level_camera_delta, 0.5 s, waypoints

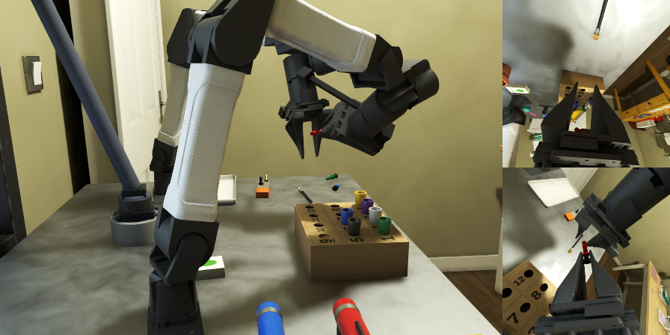R 134 146 881, -22 48 85, 42 -74 53, 12. L 117 204 957, 14 93 -35, 98 -10 15, 28. Camera 340, -1 24 97, 100 3 0

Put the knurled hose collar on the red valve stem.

R500500500500500500490 L518576523490516507500
